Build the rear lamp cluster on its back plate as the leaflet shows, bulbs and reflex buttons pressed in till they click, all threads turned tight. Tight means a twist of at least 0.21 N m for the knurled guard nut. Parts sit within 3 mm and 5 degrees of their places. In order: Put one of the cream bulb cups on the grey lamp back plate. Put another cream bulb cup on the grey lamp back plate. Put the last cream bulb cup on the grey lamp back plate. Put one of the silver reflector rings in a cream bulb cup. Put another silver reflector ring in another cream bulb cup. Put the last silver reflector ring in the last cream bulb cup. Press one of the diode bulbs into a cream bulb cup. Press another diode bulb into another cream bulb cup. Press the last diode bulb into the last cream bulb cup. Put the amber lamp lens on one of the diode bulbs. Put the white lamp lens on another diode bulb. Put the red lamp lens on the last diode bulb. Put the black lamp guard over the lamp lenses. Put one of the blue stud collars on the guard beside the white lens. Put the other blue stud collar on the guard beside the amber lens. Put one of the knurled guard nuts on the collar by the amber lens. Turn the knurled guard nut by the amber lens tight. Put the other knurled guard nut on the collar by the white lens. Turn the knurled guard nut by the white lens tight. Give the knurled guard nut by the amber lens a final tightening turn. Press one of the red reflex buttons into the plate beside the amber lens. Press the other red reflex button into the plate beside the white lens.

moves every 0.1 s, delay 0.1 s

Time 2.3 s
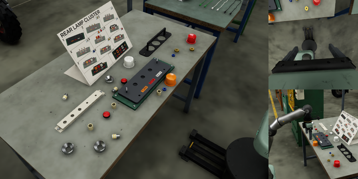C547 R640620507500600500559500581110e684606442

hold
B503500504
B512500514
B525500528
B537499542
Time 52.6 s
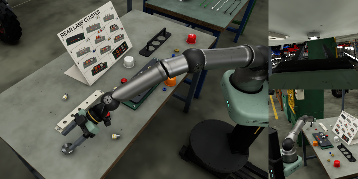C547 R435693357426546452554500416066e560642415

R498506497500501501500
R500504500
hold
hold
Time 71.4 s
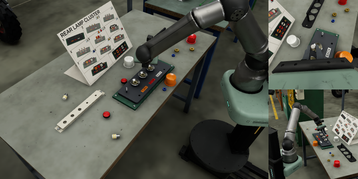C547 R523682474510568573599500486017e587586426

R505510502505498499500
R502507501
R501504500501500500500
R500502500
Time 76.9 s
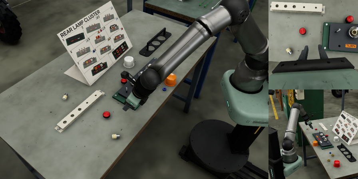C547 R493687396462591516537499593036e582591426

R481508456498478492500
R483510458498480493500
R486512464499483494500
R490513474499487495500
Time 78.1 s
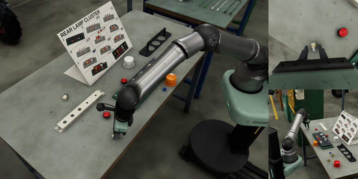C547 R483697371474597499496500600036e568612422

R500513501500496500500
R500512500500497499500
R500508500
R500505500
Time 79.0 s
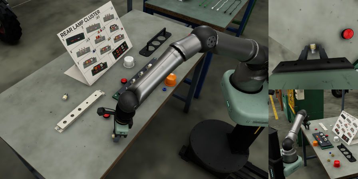C547 R483703372475597498491500600036e566614423

hold
hold
R501497500
R501490500500501500500
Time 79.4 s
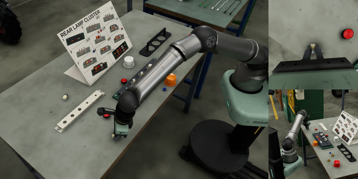C547 R483702372475597498491500600017e566614423

R503484504500508500500
R508482511500518500500
R512485517500525501500
R513492520500528500500
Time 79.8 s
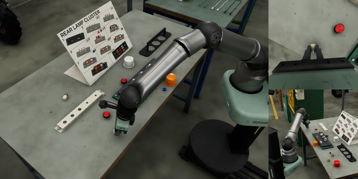C547 R486696376474596504515500599017e571607422

R514498520500530500500e508488498
R514501520500531500500e508490497
R514502520500531500500e507492495
R514504519500531499500
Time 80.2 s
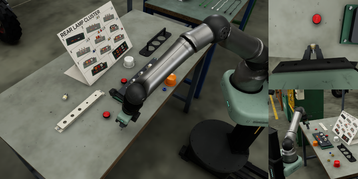C547 R492696385478597515558501582017e575602421

R514507519500529499500
R512511517500525500500
R508512511501518500500
R504512506501509500500
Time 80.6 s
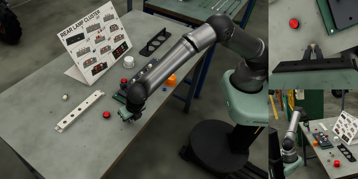C547 R497700392486597522584500555017e576601419

R502510503500503500500
R501506501
R500503500
hold
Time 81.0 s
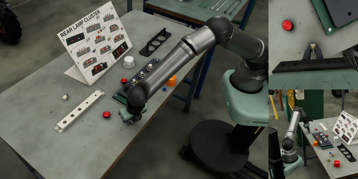C547 R498703393486597522585500553017e575602418

hold
hold
R499500499500500500519
hold
R500500500
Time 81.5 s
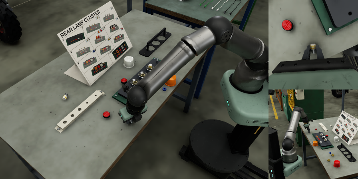C547 R498703392486597522585500553036e575603418

hold
R500496500
R500490500
R500484500496500498500
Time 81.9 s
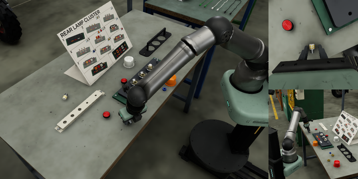C547 R498702393486597522585500553036e576602419

R500481500490500494500
R500484502484500489500
R500489501478500486500
R499494501475500484500
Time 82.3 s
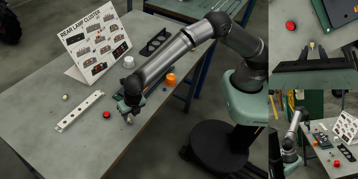C547 R498694393497600504585500553036e572601431

R499496501474500484500
R499497500474500484500
R500498501474500483500
R500500501475500484500
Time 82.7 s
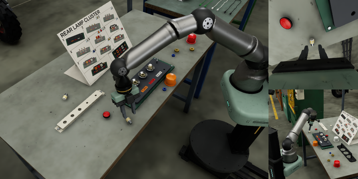C547 R497692393520592467585500553036e564611447

R500502501477500486500
R500504500482500489500
R500507500489500493500
R500508500495500497500
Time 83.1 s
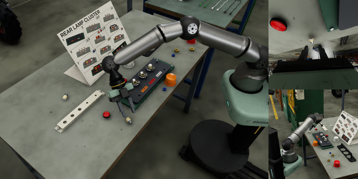C547 R497693393536573442585500553036e558624455

R500506500498500499500
R500503500
hold
hold
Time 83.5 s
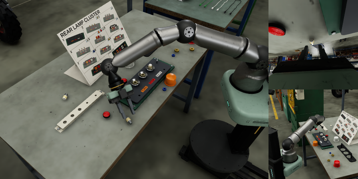C547 R497695393537571440585500553036e557626455

R498507499
R497513498
R497514498500501500500
R499511499
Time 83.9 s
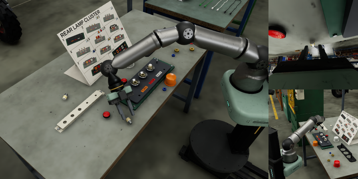C547 R496699393537571440585500552036e556629454

R500508500
R500505500
hold
hold
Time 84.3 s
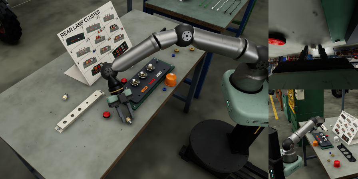C547 R496702393537571439585500552036e556630454

hold
R500500500500500500473
hold
hold
hold
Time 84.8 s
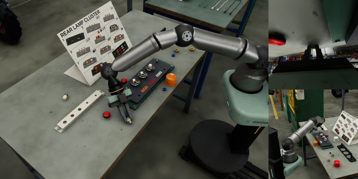C547 R496702393537571439585500552017e556630454

R500496500
R500489501501500500500e502495502
R501482507506499503500e507481502
R503478518513497508500
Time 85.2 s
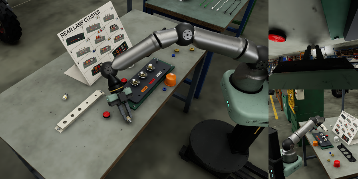C547 R496698394536574442585500552017e557626455

R504477527519496513500
R505481534524495516500
R505485537526494518500
R505488537526494519500
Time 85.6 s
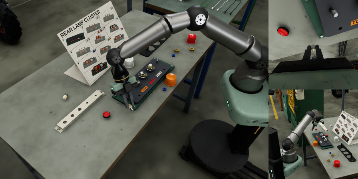C547 R499689410516596477580501559017e568604452

R505489538526495519500
R505490537526495519500
R505491537525495520500
R505491537525495521500
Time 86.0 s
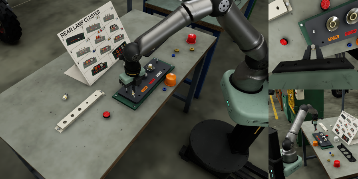C547 R501685424491599511576500565017e583586444

R505491537524495521500e532476480
R504494537524495522500
R504497534521495520500
R504501526517496517500
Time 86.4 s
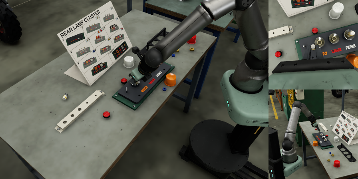C547 R503682440460582540571500571017e596578434

R503505519512497513500
R502509510507498507500
R501509504503499503500
R500507501
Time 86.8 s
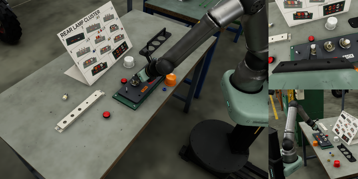C547 R504685446449571548568500573017e597579427

R500504500501500500500
hold
hold
hold
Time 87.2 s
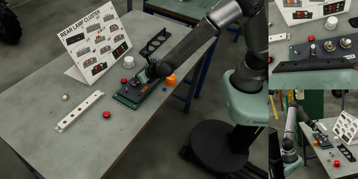C547 R504686446449571549568500573017e596579426

R500501500
R500502500
R500504500
R500505500
R500505500
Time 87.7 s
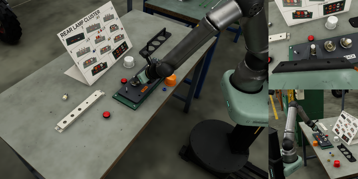C547 R504687446449571549568500573017e595580426

R500505500
R500505500
R500505500
R500504500
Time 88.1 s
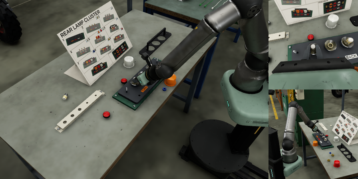C547 R504689446449571549568500573017e594581425

R500504500
R500505500
R500506500
R500508500
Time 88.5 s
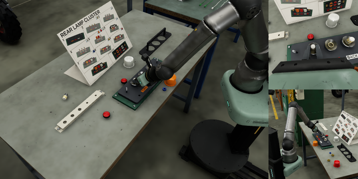C547 R504690446448570549568500573017e594582424

R500509500
R500508500499500499500
R500508500
R500507500
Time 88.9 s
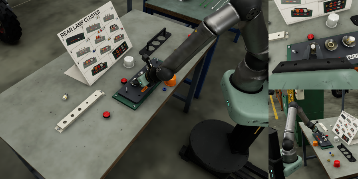C547 R504691446448569549569500573017e594582424

R500505500
R500503500
R500501500
R500500500
hold
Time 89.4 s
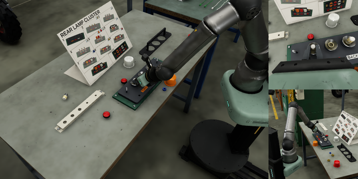C547 R504691446448570549569500573017e594582424

hold
R500500500500500500538
hold
hold
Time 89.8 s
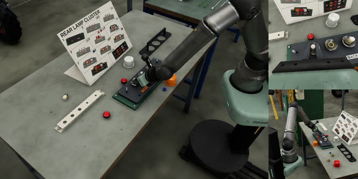C547 R504691446448571549569500573041e594581424

hold
R500496500
R500488500
R496480500498504498500
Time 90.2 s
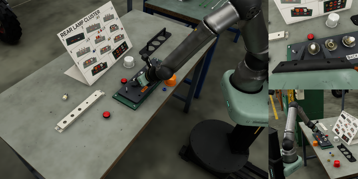C547 R504689446448571549568500573055e595580425

R489477498494511494500
R482482496489517491500
R477490494485522489500
R475498493482525488500
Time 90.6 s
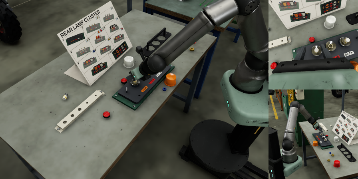C547 R498681445465580548581501558055e589583433

R474502493480526490500
R474503494479526493500
R473504493479526495500
R472504494479525497500
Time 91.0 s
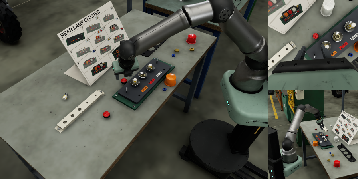C547 R487681442493596529598500522055e573597440

R471504494478525499500
R469504494478526501500
R467505493479526503500
R466505493479526505500
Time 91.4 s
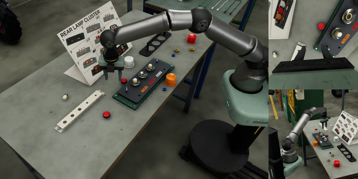C547 R474683439500600497599500483055e562614448

R464504493479526508500
R462504493481526510500
R461504493482526512500
R460504492483526514500
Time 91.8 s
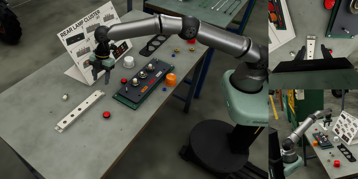C547 R458685436482594471585500447055e559622455

R458504492484527515500e501500510
R456504492485527517500
R455504492487526518500
R456505492489526519500
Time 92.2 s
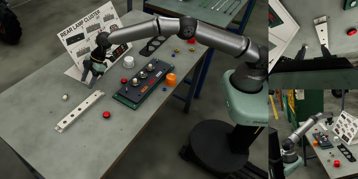C547 R440686433449578464557499418055e558624457

R456507492491527521500
R459509493494525520500
R465511493496522517500
R474512493498516514500
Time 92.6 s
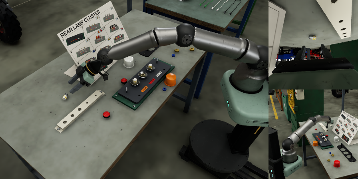C547 R421690430419556480523499403055e555634446

R485511494499509510500
R493509497500505505500
R497506499
R499503498
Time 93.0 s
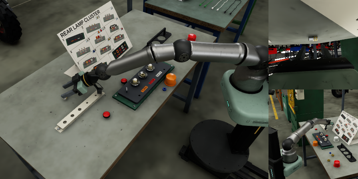C547 R415694428412546490511499401055e554642440

hold
hold
hold
hold
R501505500
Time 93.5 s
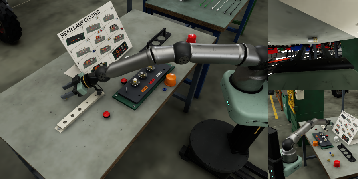C547 R415695428412546491510500401055e554643440

R501510500
R500512500500499500500
R500509500
R500506500
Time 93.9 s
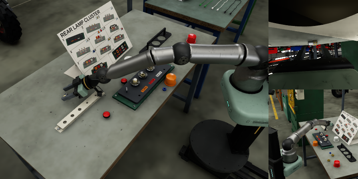C547 R415699428412546490511500401055e553645441

R500503499
hold
hold
R500500500500500500460
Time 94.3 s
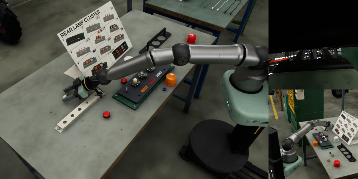C547 R415700428412546490511500401055e553646441

R500500500500500500460
R500500500500500500469
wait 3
R500499500
R500493500
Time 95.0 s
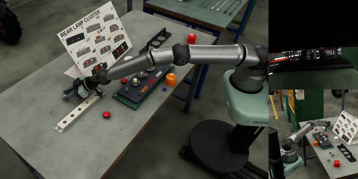C547 R415700428412546490511500401034e553646441

R502486502
R511481506500496500500
R520478509500493500500
R527480511500490500500
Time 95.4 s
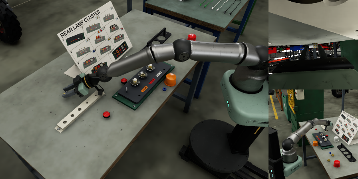C547 R419694430412545487514500401034e555633450

R533489510500487499500
R536494513499486500500
R540498515499484500500
R544501517500482500500
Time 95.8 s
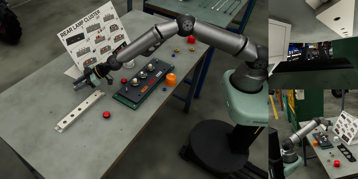C547 R433690435416546472532500405034e563625479

R546503519500482500500
R546505518499482500500
R546507518499482500500
R545509518499483500500
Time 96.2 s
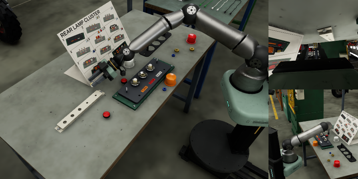C547 R453692443426546451555500417034e576631507

R540512516499485500500e526521537
R532515513500488500500
R520515508500492500500
R509513503
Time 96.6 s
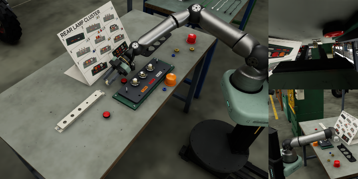C547 R469697449437546438570500429034e585639519

R502509501
R501505501500499500500
hold
R500501500
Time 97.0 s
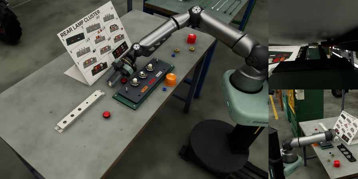C547 R470700449438545436572500431034e585641520

hold
hold
R500500500500500500510
R500500500500500500509
hold
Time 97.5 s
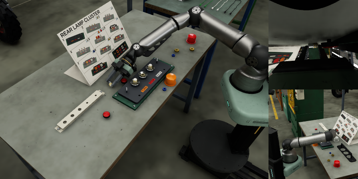C547 R470700449438545436572500431043e585641520

hold
R500499500
R500492500
R500485500501499499500
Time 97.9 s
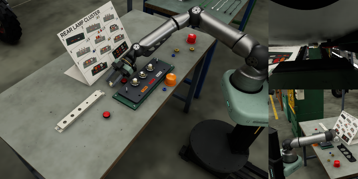C547 R470699449438545436572500431043e585640519

R500482500507493494500
R500482499514487488500
R500485498519483486500
R501490500521482486500
